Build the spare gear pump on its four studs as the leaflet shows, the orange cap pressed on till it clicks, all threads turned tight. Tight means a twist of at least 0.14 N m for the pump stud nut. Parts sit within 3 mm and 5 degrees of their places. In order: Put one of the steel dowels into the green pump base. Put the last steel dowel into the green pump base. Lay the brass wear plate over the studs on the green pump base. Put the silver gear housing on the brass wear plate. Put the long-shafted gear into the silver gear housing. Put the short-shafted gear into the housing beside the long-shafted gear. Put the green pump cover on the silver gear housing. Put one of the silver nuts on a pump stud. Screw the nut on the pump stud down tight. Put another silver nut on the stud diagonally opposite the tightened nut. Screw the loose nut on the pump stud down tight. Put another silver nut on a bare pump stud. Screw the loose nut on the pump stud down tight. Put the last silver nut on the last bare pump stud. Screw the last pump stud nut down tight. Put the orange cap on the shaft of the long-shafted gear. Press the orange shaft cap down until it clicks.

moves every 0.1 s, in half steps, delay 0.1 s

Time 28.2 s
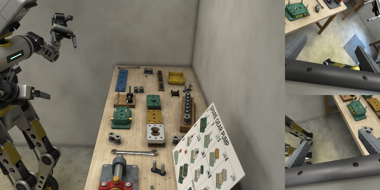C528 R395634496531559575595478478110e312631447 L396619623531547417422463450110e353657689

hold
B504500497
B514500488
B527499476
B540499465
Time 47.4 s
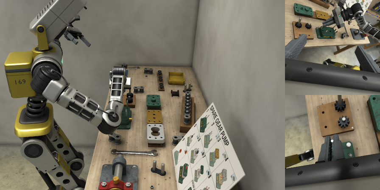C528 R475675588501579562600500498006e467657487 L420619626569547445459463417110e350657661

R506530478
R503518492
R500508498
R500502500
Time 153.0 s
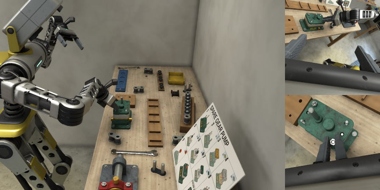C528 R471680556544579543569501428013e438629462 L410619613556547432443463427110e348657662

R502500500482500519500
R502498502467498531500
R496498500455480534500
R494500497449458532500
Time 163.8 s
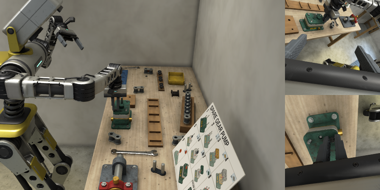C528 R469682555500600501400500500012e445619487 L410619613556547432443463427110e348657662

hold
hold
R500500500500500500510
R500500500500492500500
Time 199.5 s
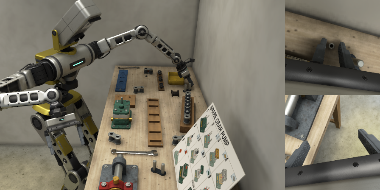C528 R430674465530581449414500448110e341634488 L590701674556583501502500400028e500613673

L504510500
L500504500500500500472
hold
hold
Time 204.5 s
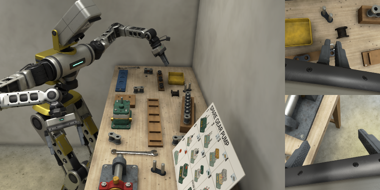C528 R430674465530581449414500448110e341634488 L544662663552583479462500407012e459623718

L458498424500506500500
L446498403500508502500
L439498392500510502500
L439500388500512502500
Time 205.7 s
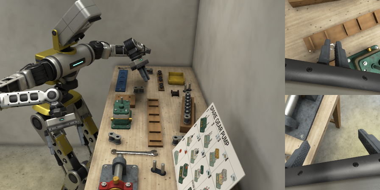C528 R430674465530581449414500448110e341634488 L509662599545583468441500419012e500647680

L437512388498514500500e530472384
L437518388500514500500e520472383
L439524392500512500500e508482384
L443530399498510500500e495500391
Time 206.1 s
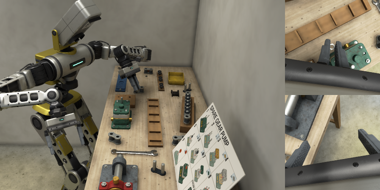C528 R430674465530581449414499448110e341634488 L495665574542583463433500425012e507642654

L453536418498508500500
L465540439498506502500
L481538464498506502500
L491532483
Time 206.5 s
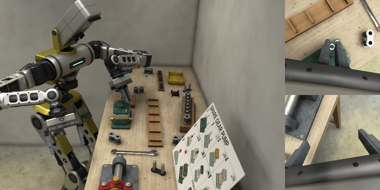C528 R430674465530581449414500448110e341634488 L485672556540583461429500429012e505644634

L496518496
hold
hold
hold
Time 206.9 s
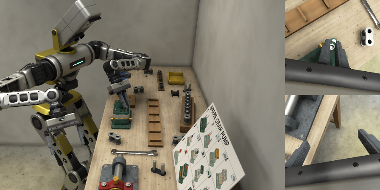C528 R430674465530581449414500448110e341634488 L484677554539583459428500431012e505647633

L500502500
L500504500
L500508500
L500508500
L500508500
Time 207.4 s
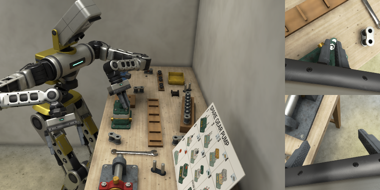C528 R430674465530581449414500448110e341634488 L484678554539583459428500431012e505647633

L500508500
L500508500
L500508500
L500508500
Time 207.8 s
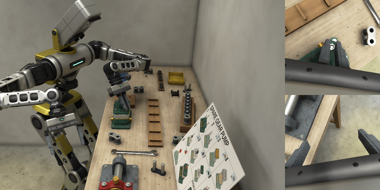C528 R430674465530581449414500448110e341634488 L484679554539583459428499431012e504648633

L500504500
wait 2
L500502500500500500510
L500502500504500502500
L502502500517500514500
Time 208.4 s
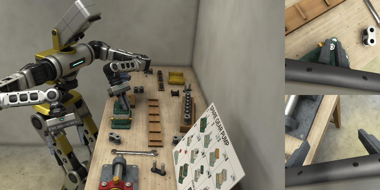C528 R430674465530581449414500448110e341634488 L484680554539583459428500431022e504648633

L502498500530498529500
L498500502533486539500e497474470
L494502503530470543500e497466470
L494504505530450543500e495460467
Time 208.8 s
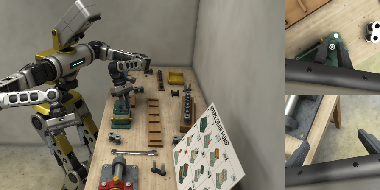C528 R430674465530581449414500448110e341634488 L484680554523594477431499427022e504645629

L494504505529434541500e494456471
L496502502516424525500
L500498500505418508500
L500500502500416502500
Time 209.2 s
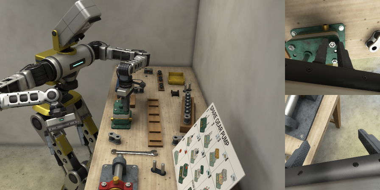C528 R430674465530581449414500448110e341635488 L483681555501600500472500404022e503638623

L500500500500422500500
L500502500500452500500
L500500500500484500478
hold
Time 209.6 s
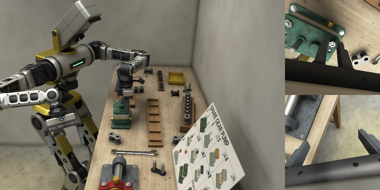C528 R430674465530581449414500448110e341635488 L483681555500600500523500403022e503638623

L500500500500508498500
L500500500500548500500
L500502500500590500500
L500502500500608500500
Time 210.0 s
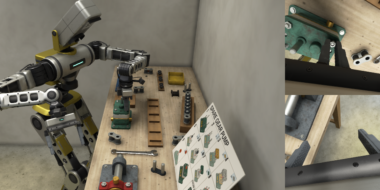C528 R430674465530581449414500448110e341635488 L483681555500600500509500400012e503638623

L500502500500612500500
L500502500500612500500
L500502500500612500500
L500502500500612500500
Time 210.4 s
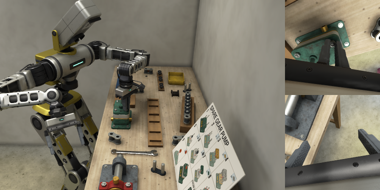C528 R430674465530581449414500448110e341635488 L483681555500600500433500426012e503638623

L500502500502614500500
L500502500502614500500
L500502500500612500500
L500502500500612500500
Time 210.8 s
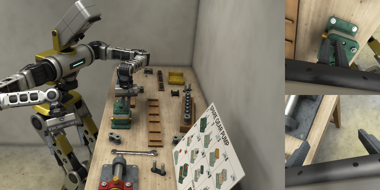C528 R430674465530581449414500448110e341635488 L483681555500600500400500501012e503637623

L500502500502612500500
L500502500502614500500
L500502500500614502500
L500502500500612502500
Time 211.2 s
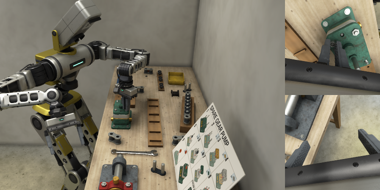C528 R430674465530581449414500448110e341635488 L483681555501600500434500575012e503637623

L500502500502612500500
L500502500502612500500
L500502500500612500500
L500502500500614500500
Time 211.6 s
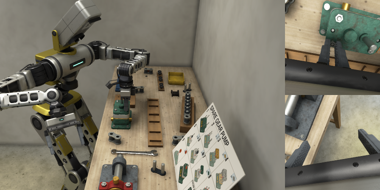C528 R430674465530581449414500448110e341635488 L483681555500600500512500599012e503636623

L500502500502614500500
L500502500502612500500
L500502500502612500500
L500502500502612500500
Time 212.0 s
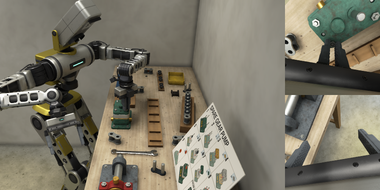C528 R430674465530581449414500448110e341635488 L483681555500600500583500556012e503636624

L500502500500604500500
L500502500500566500500
L500502500500524500500
L500502500500504500500
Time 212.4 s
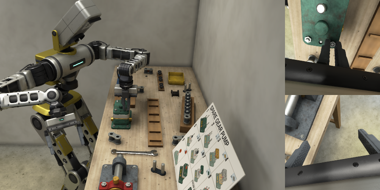C528 R430674465530581449414500448110e341635488 L483681555500600500600500490012e503636624

hold
L500502500500500500510
hold
L500502500500490500500
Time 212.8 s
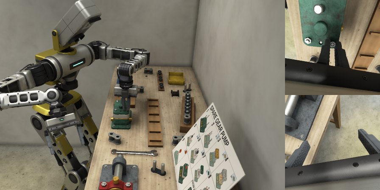C528 R430674465530581449414500448110e341635488 L483681555500600500599500488022e503636624

L500500500500450500500
L500498500500408500500
L500498500500388500500
L500498500500384500500
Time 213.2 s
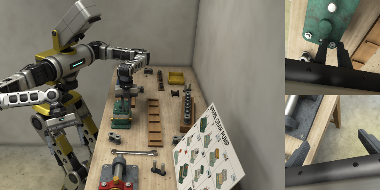C528 R430674465530581449414500448110e341635488 L483681555500600500597500523022e503636624

L500498500500384500500
L500500500500384500500
L500500500500384500500
L500500500500384500500
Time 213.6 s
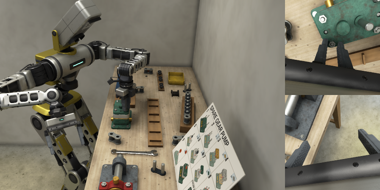C528 R430674465530581449414500448110e341635488 L483681555500600500545500589022e503636624

L500500500500384498500
L500500500500384498500
L500500500498384500500
L500500500498384500500
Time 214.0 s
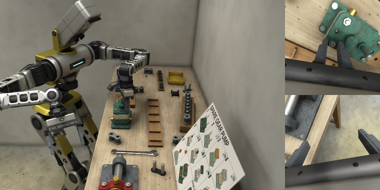C528 R430674465530581449414500448110e341635488 L483681555500600501461500592022e503636623

L500500500500382500500
L500500500500382500500
L500500500500384500500
L500500500500384500500
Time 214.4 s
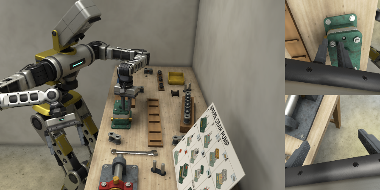C528 R430674465530581449414500448110e341635488 L483681555500600500404500528022e503637624

L500500500500384500500
L500500500500384498500
L500500500500384498500
L500500500500384500500
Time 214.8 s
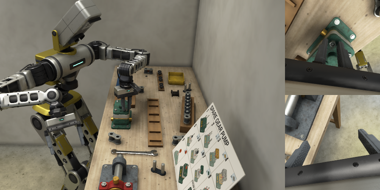C528 R430674465530581449414500448110e341635488 L483681555500600500416500445022e503637623

L500500500500384500500
L500500500500384500500
L500500500500384500500
L500500500500392500500
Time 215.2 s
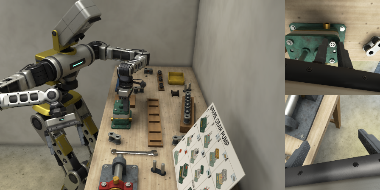C528 R430674465530581449414500448110e341635488 L483681555500600500488500401022e503637623

L500500500500432500500
L500500500500474500478
L500500500500496500500
L500500500500510500500
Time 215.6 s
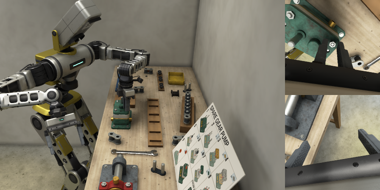C528 R430674465530581449414500448110e341635488 L483681555500600500540500408020e503637623

L500500500500550500500
L500500500500592500500
L500500500500612500500
L500500500500616500500
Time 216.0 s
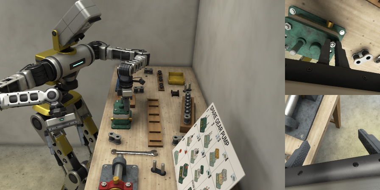C528 R430674465530581449414500448110e341635488 L483681555500600500505500400012e503637623

L500500500500616500500
L500500500500616500500
L500500500500616500500
L500500500500616500500
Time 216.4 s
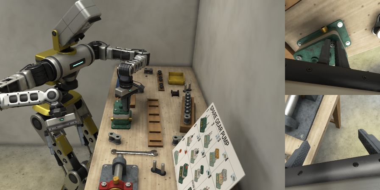C528 R430674465530581449414500448110e341635488 L483681555500600500427500432012e503637623

L500500500502616500500
L500500502502616500500
L500500502500616500500
L500500502500618500500
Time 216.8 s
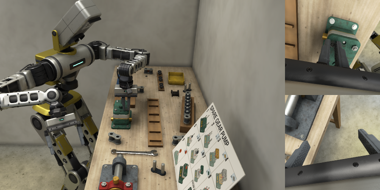C528 R430674465530581449414500448110e341635488 L483681555500600500401500512012e503636623

L500500500502618500500
L500500500502616500500
L500500500500616500500
L502500500500616502500
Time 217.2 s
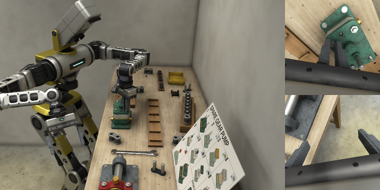C528 R430674465530581449414500448110e341635488 L482681555501600500446500584012e503636623

L502500500502616500500
L502500500500616500500
L502500500500616500500
L500500500500616500500
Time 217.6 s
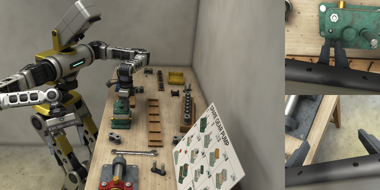C528 R430674465530581449414500448110e341635488 L482681555500600500529500596012e503636624

L500500500500616500500
L500500500502616500500
L500500500502616500500
L500500500500608500500
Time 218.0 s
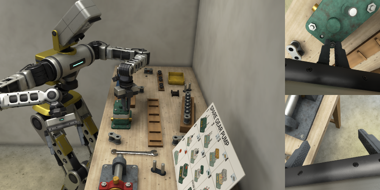C528 R430674465530581449414500448110e341635488 L483681555500600500592500539012e503636624

L500500500500568500500
L500500500500526500500
hold
hold
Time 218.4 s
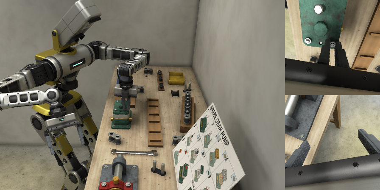C528 R430674465530581449414500448110e341635488 L483681555500600500599500488012e503636624

L500500500500500500510
L500500500500492500500
L500500500500450500500
L500500500500408500500
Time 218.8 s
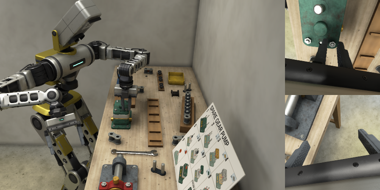C528 R430674465530581449414500448110e341635488 L483681555500600500599500490022e503636624

L500500500500388500500
L500500500500384500500
L500500500500384500500
L500500500500384500500
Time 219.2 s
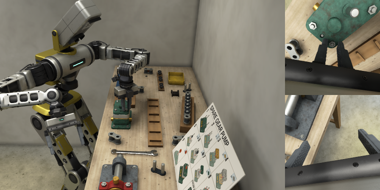C528 R430674465530581449414500448110e341635488 L483681555500600500579500562022e503636624

L500500500500384498500
L500500500500384498500
L500500500498384500500
L500500500498384500500
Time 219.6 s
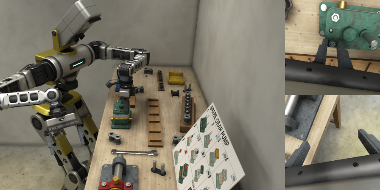C528 R430674465530581449414500448110e341635488 L483681555501600501503499600022e503636623

L500500500500384500500
L500500500500382500500
L500500500500382500500
L500500500500384500500
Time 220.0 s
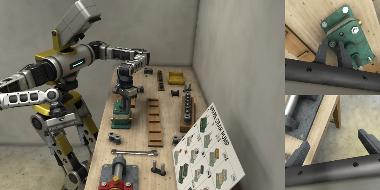C528 R430674465530581449414500448110e341635488 L483681555500600500425500567022e503636624

L500500500500384500500
L500500500500384498500
L500500500500384498500
L500500500500384500500
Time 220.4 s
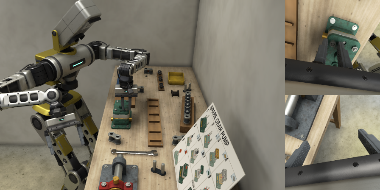C528 R430674465530581449414500448110e341635488 L483681555500600500401500486022e503636624

L500500500498384500500
L500502500500384500500
L500500500500384500500
L500500500500384500500e498506496
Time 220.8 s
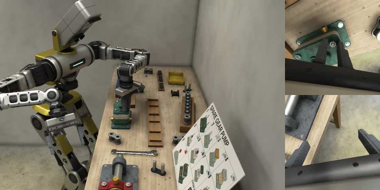C528 R430674465530581449414500448110e341635488 L483681555500600500447500415022e503637624

L500500500500384498500
L500500500500392500500
L500500500500432500500
L500500500500474500478
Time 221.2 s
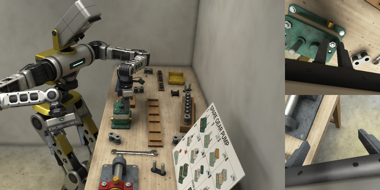C528 R430674465530581449414500448110e341634488 L483681555500600500529500404022e503638623

hold
L500500500500510500500
L500500500500550500500
L500500500500592500500
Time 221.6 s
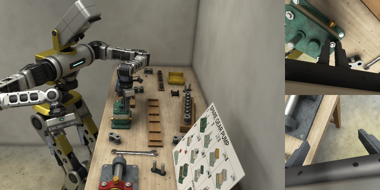C528 R430674465530581449414500448110e341634488 L483681555500600500537500407012e503638623

L500500500500612500500
L500500500500616500500
L500500500502616500500
L500500500502616500500
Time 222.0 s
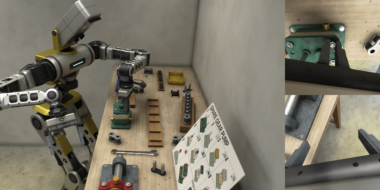C528 R430674465530581449414500448110e341634488 L483682555500600500462500407012e503637624

L500500502500616500500
L500500502500616500500
L500500502502616500500
L500500502502616500500
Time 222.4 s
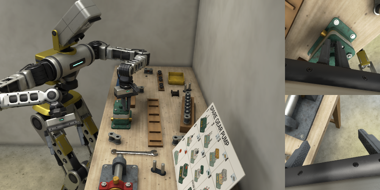C528 R430674465530581449414500448110e341634488 L483682555500600500405500469012e503637624

L500500502502616500500
L500500502502616500500
L500500502502616500500
L502500502502616500500
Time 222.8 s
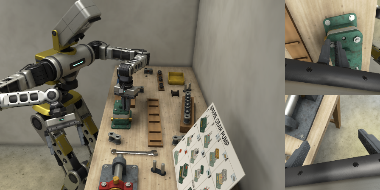C528 R430674465530581449414500448110e341634488 L482682555500600500415500553012e503636624

L502500502502616500500
L502500502502616500500
L502500500502616500500
L502500500502616500500
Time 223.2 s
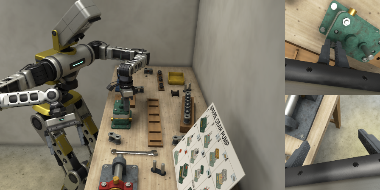C528 R430674465530581449414500448110e341634488 L482682555500600500486500599012e503636624

L502500500500616500500
L502500500500616500500
L502500500502616500500
L502500500502616500500
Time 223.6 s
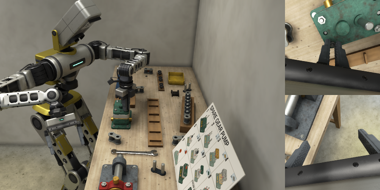C528 R430674465530581449414500448110e341634488 L482682555500600500567500575012e503636624

L502500500500616500500
L500500500500608500500
L500500500500568500500
hold
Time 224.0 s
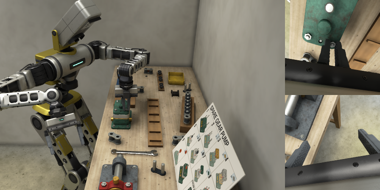C528 R430674465530581449414500448110e341634488 L483682555500600500600500499012e503636624

L500500500500504500500
hold
hold
L500500500500500500510
